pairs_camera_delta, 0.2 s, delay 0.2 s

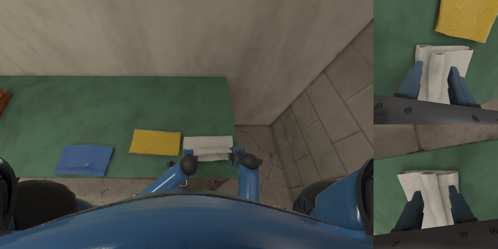R 253 162 837, 0 3 100, 0 100 -3, 44. L 7 172 831, 0 3 100, 1 -100 3, 44. Base. Head 0 60. Camera 1696, 0 -50 -87

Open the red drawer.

R: position x=+0 y=+0 z=+0 rotation rx=+0.0 ry=+0.0 rz=+0.0 | L: position x=+0 y=-1 z=-1 rotation rx=+0.0 ry=+0.1 rz=+0.0 | base forward=+0 left=+0 turn_left=+0.0
